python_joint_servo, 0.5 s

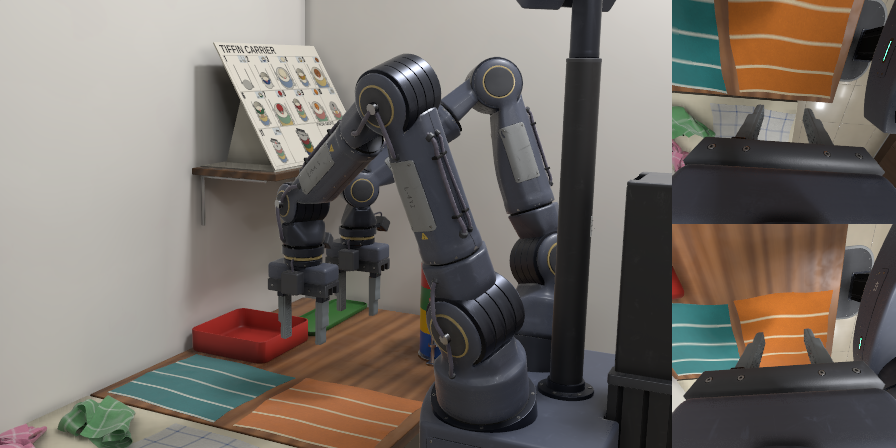R joints -43 28 -14 109 -13 54 130, 372 -38 178, -1 0 -100, -100 1 1, 56. L joints -20 17 -5 116 -22 55 -61, 375 156 179, 0 0 -100, -100 1 0, 56. Torso joints 516. Base. Camera -327 1354 625, 46 -87 -18, -88 -47 1
right.servo_j([-0.756, 0.495, -0.238, 1.908, -0.222, 0.948, 2.266])
right.gripper.move(0.056)
left.servo_j([-0.349, 0.294, -0.082, 2.027, -0.387, 0.956, -1.065])
left.gripper.move(0.056)
torso.move(0.516)
base.move(0.000, 0.000, 0.000)

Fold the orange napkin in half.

right.servo_j([-0.719, 0.609, -0.254, 1.973, -0.233, 0.759, 2.263])
left.servo_j([-0.325, 0.421, -0.107, 2.096, -0.440, 0.758, -1.013])
